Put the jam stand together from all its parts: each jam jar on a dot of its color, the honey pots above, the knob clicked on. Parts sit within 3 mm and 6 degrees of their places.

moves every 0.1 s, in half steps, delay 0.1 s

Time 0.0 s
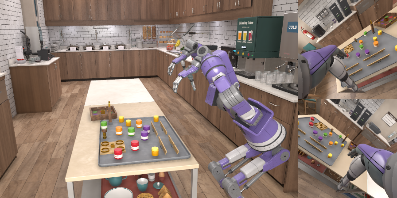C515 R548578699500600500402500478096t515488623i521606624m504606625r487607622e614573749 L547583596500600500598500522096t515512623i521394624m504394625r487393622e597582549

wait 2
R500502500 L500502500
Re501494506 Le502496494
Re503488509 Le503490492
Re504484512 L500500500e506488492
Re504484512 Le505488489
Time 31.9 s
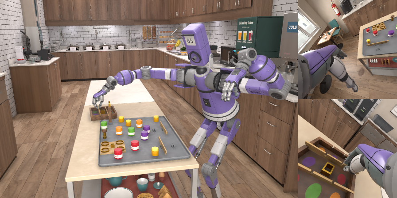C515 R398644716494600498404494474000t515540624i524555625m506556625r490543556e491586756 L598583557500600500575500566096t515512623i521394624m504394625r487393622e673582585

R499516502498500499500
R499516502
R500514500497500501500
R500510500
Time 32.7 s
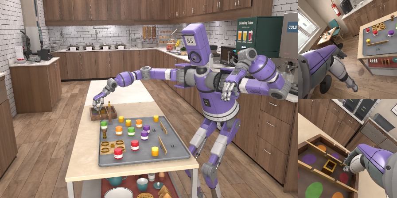C515 R398648716495600497404494474004t515538625i524557625m506557625r490543556e491587755 L598583557500600500575500566096t515512623i521394624m504394625r487393622e673582585

Rt500498500i500502500m500502500
Rt500498500i500502500m500503500
Rt500494500i500505500m500506500r500499501
Ri500504500m500504500r500499505
Rm500502500r500497506
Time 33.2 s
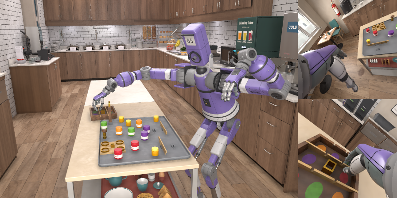C515 R398648716495600497404494474014t515533625i524561625m506562625r490542559e491587755 L598583557500600500575500566096t515512623i521394624m504394625r487393622e673582585

Rr500498507
Rr500499505
hold
Rr500500502
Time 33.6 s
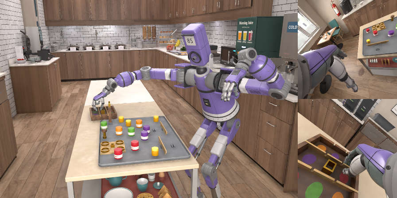C515 R398648716495600497404494474015t515532625i524562625m506562625r490540565e491587755 L598583557500600500575500566096t515512623i521394624m504394625r487393622e673582585

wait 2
R500490500
R504478498
R516462491
R532454481
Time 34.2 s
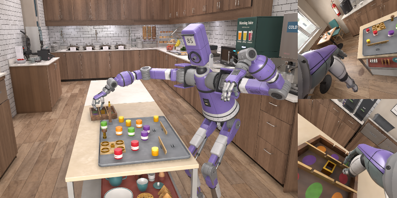C515 R399645716495600497404494474015t515532625i524562625m506562625r490540566e492586757 L598583557500600500575500566096t515512623i521394624m504394625r487393622e673582585

R557464462501500498500
R579478447
R591490441501502498500
R596494437499504497500
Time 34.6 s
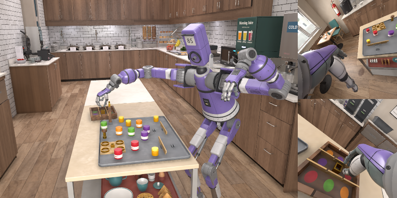C515 R412638708495600497403494475015t515532625i524562625m506562625r490540566e497585764 L598583557500600500575500566096t515512623i521394624m504394625r487393622e673582585

R596498437
R599498437501502496500
R598498438
R595500439e492492490 Le500502500
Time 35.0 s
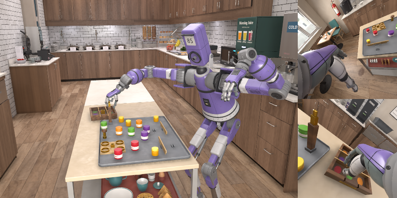C515 R435637693496600497403495477015t515532625i524562625m506562625r490540566e498585766 L598583557500600500575500566096t515512623i521394624m504394625r487393622e673582585

R596500437502502497500
R593496438
R595498439501502496500
R596498437
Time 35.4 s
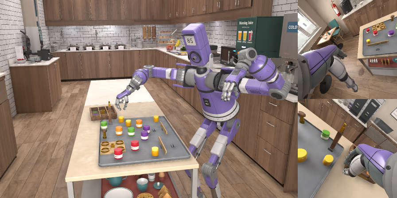C515 R455637680497600498402496478015t515532625i524562625m506562625r490540566e494584761 L598583557500600500575500566096t515512623i521394624m504394625r487393622e673582585

R595498439501502498500e463482444
R596498437501502498500e460478427
R596496437502502497500e461478418
R598498438e463480405
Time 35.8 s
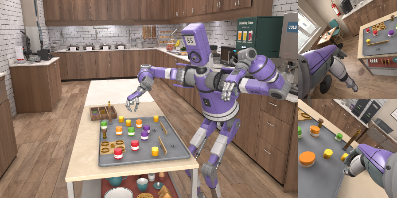C515 R475636667498600499402497480015t515532625i524562625m506562625r490540566e487580747 L598583557500600500575500566096t515512623i521394624m504394625r487393622e673582585

R596496437501502498500e465480394
R595498439501502498500e473482383
R596498437502502497500e481486371
R596498437e493486365
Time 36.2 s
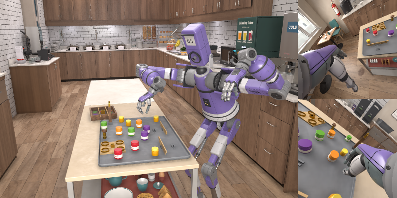C515 R496636654498600499402498481015t515532625i524562625m506562625r490540566e481576723 L598583557500600500575500566096t515512623i521394624m504394625r487393622e673582585

R593500438499502497500e510466364
R587504443499502497500e526452370
R568516457501502498500e526468397
R546526471e521496427
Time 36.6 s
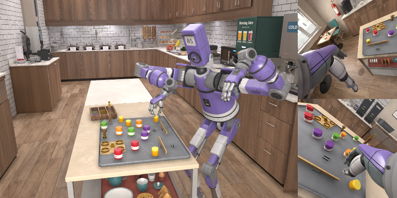C515 R513637643499600500402499483015t515532625i524562625m506562625r490540566e485569696 L598583557500600500575500566096t515512623i521394624m504394625r487393622e673582585

R522528486
R506522495
R500514500
R500508500
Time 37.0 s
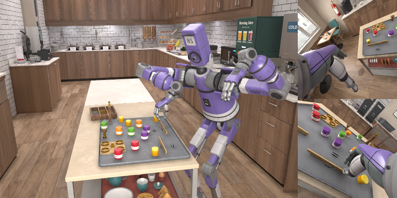C515 R516641641500600500401500483015t515532625i524562625m506562625r490540566e486572691 L598583557500600500575500566096t515512623i521394624m504394625r487393622e673582585

hold
hold
hold
R500508500
R500516500
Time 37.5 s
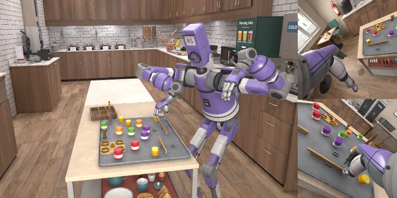C515 R516643641500600500401500483015t515532625i524562625m506562625r490540566e486572691 L598583557500600500575500566096t515512623i521394624m504394625r487393622e673582585

R498528499
R498536499t500503500i500497500m500498500
R500532500t500505500i500495500m500496500
R500522500t500505500i500495500m500496500
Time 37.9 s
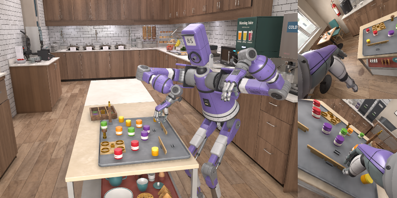C515 R516649641500600500402500483010t515535625i524559625m506560625r490540566e486577689 L598583557500600500575500566096t515512623i521394624m504394625r487393622e673582585

R500510500t500505500i500495500m500496500
Rt500505500i500495500m500496500
Rt500505500i500494500m500496500
Rt500500499i499499499m500495500
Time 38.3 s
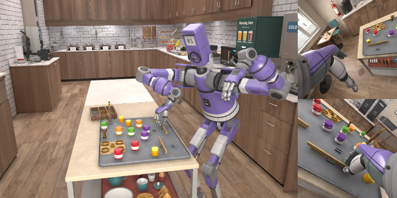C515 R516650641500600500401500483003t515538625i524556626m506556625r490540566e486578689 L598583557500600500575500566096t515512623i521394624m504394625r487393622e673582585

Rt500506498i499497498m500499499
R500492500t501512496i498495498m500498498r500500498
R499478502t501518494i498492497m499496497r500500497
R494454505m499494497e498466518
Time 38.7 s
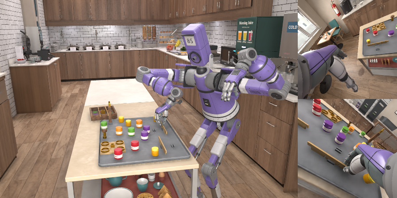C515 R516649641500600500402500483001t515539625i524555626m507556625r490540565e486577690 L598583557500600500575500566096t515512623i521394624m504394625r487393622e673582585

R488440514500502500500i498491497r500500497e496456531 Le503498502
R474440528500508500500t502515495m500493497r500500497e492456550
R460450545500514500500e489468570
R451466554500524500500r500500497e493464570
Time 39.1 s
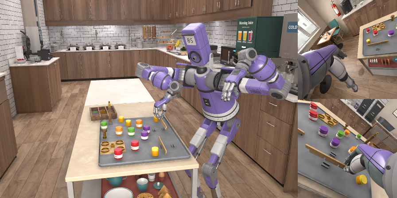C515 R512638645500600500401500487000t514540625i524555626m506556625r490540561e484568700 L598583557500600500575500566096t515512623i521394624m504394625r487393622e673582585

R447482556502534501500e496474560
R439492565502538501500e495490572
R428496574502538501500r500501498e494504590
R422498580502538501500e497512600
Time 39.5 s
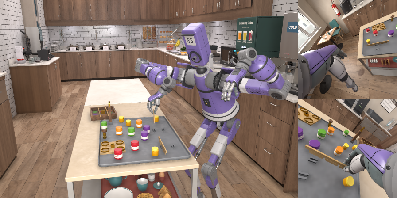C515 R500634658500600500401500510000t515540625i524555626m507556625r490540559e483565716 L598583557500600500575500566096t515512623i521394624m504394625r487393622e673582585

R418498582501540503500e504518597
R417498579501540503500r500501499e509520593
R414498577501540503500e514520587
R414498572502538501500
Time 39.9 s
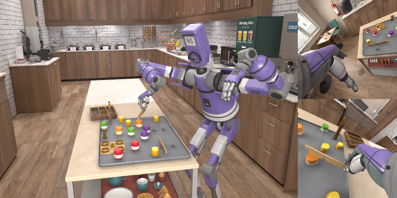C515 R483633675499600500408499538000t515540625i524555626m507556625r490542557e485569737 L598583557500600500575500566096t515512623i521394624m504394625r487393622e673582585

R413498571502538501500r500501499
R411498567501538503500
R408498568502540504500
R407498565502538504500
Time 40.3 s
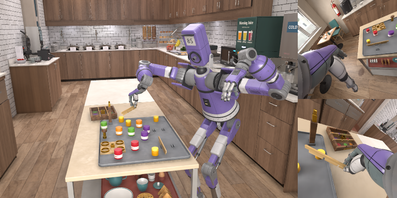C515 R464633690499600501422498562000t515540625i524555626m507556625r490543556e488574748 L598583557500600500575500566096t515512623i521394624m504394625r487393622e673582585

R405498566501540503500
R406498560501538503500
R403496557501538503500e495496487
R405498554502538504500e490494476
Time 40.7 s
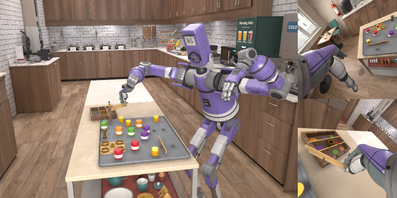C515 R442633705499600502446497584000t515540625i524555626m507556625r490543556e488576750 L598583557500600500575500566096t515512623i521394624m504394625r487393622e673582585

R407498551502538504500e486494467
R420502543501538503500e485496461
R435506531501532503500
R448516523501518503500
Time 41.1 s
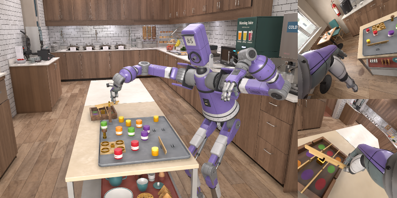C515 R426633714499600503468497595000t515540625i524555626m507556625r490543556e485575742 L598583557500600500575500566096t515512623i521394624m504394625r487393622e673582585

R459526518501506503500
R476528510
R492522502
R499514497
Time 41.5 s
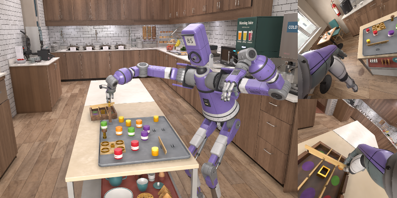C515 R419638718498600503473496596000t515540625i524554626m507556625r490543556e484577739 L598583557500600500575500566096t515512623i521394624m504394625r487393622e673582585

R499508497
hold
hold
Rt503515495
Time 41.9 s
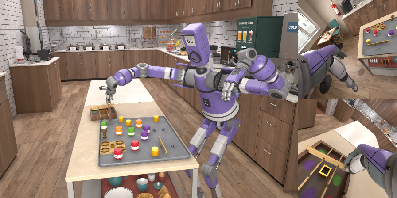C515 R419639717498600503473496596000t515540625i524554626m507556625r490543556e484578738 L598583557500600500575500566096t515512623i521394624m504394625r487393622e673582585

hold
hold
R501502498501504503500
R501504498501506503500
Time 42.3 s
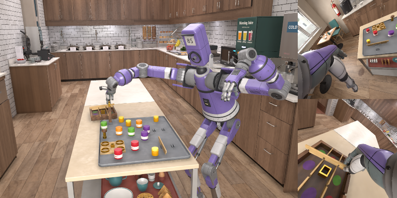C515 R419639717497600504474496596000t515540625i524555626m507556625r490543556e484578738 L598583557500600500575500566096t515512623i521394624m504394625r487393622e673582585

R501506498499508504500
R501508498499508504500
R501512498
R500516500
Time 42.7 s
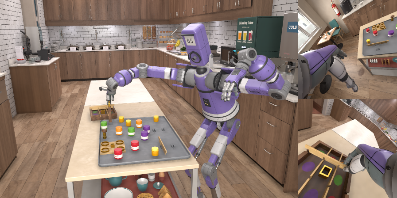C515 R419641717495600504479495598000t515540625i524555626m507556625r490543556e484579738 L598583557500600500575500566096t515512623i521394624m504394625r487393622e673582585

R500512500
R500506500
R500502500
hold
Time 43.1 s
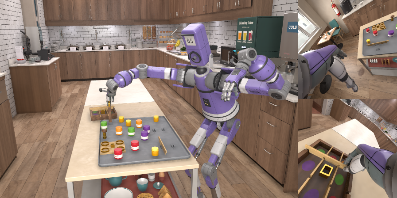C515 R419643717495600504478495598000t515540625i524555626m507556625r490543556e484579737 L598583557500600500575500566096t515512623i521394624m504394625r487393622e673582585

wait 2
R500502500497500501500
R500504500
R500508500
R500510500
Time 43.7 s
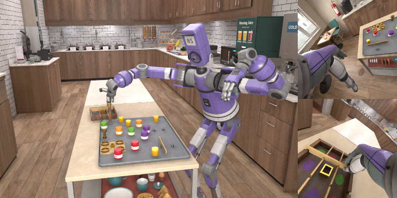C515 R419643717494600503479496598000t515540625i524555626m507556625r490543556e484580738 L598583557500600500575500566096t515512623i521394624m504394625r487393622e673582585

R500514500
R500516500
R500516500499500502500
R500514500
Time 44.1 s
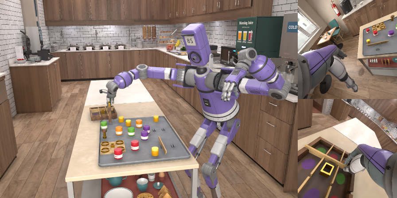C515 R419647717494600502478496598000t515540625i524555626m507556625r490543556e484581738 L598583557500600500575500566096t515512623i521394624m504394625r487393622e673582585

hold
Rt502511496i499494498m499494497
Rt501504499i500498499m500498499
Rt500499500i500501500m500501500
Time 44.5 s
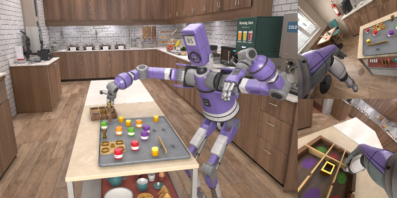C515 R419648717494600502478497598001t515539625i524555626m507556625r490543556e484581738 L598583557500600500575500566096t515512623i521394624m504394625r487393622e673582585

Rt500499500m500502500
Rt500498500i499502500m500502500
Rt500498500i500503500m500502500
Rt500494500i500506500m500505500r500499502
Rt500494500m500505500r500499505
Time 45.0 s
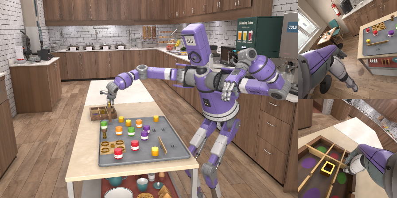C515 R419648717494600502479497598007t515537625i524558626m507559625r490543556e484581738 L598583557500600500575500566096t515512623i521394624m504394625r487393622e673582585

Rm500502500r500499505
Rt500498499i500501499r500499505
Rr500499505
Rr500499505
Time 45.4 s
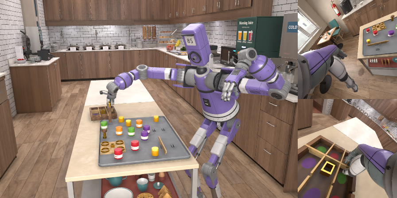C515 R419648717494600502479497598015t515532625i524562625m507562625r490541562e484581738 L598583557500600500575500566096t515512623i521394624m504394625r487393622e673582585

hold
hold
R500490500
R502478497
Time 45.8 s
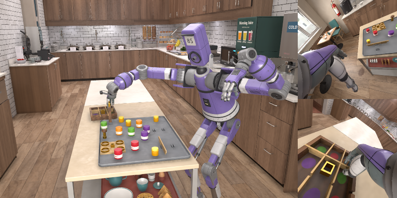C515 R419648717494600502479497598015t515531624i524562625m507562625r490540566e484581738 L598583557500600500575500566096t515512623i521394624m504394625r487393622e673582585

R510464485e501480503
R520456470502498501500e503478499
R531464454502490501500e501482498
R538480444501482498500e501484496
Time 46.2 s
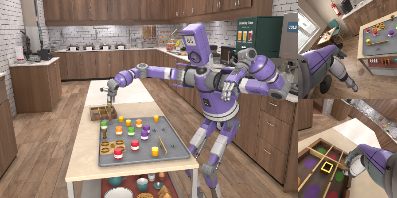C515 R422640713493600502477496597015t515531624i524562625m507562625r490540566e484577738 L598583557500600500575500566096t515512623i521394624m504394625r487393622e673582585

R544490431499474497500
R550496423499468497500
R557498413501468498500
R563498407501470498500
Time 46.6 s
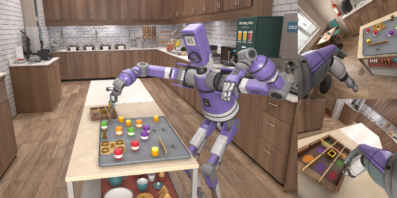C515 R432638698493600501458496591016t515531624i524562625m507562625r490540566e484576736 L598583557500600500575500566096t515512623i521394624m504394625r487393622e673582585

R564498403499470497500e494484459
R561498406499470497500
R561496406501470498500
R563496407499470497500
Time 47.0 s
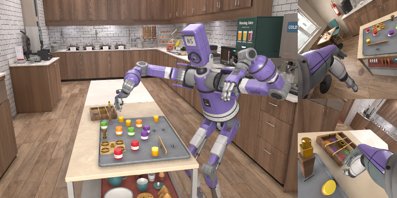C515 R447637675494600501437496578016t515531624i524562625m507562625r490540566e482573726 L598583557500600500575500566096t515512623i521394624m504394625r487393622e673582584

R564498406499470497500e497492437
R562498405499470497500e500490430
R561498406501470498500e503488427
R561498406501470498500e506492427
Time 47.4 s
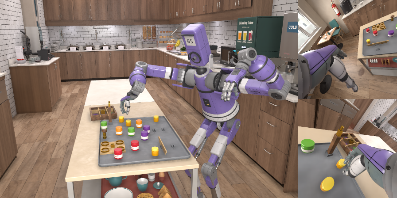C515 R459637658495600500424496564016t515531624i524562625m507562625r490540566e482571712 L598583557500600500575500566096t515512623i521394624m504394625r487393622e673582585

R561496406499472497500e510494429
R562496405499470497500e513496427
R563498407499470497500e518496427
R561498406501470498500e524494422
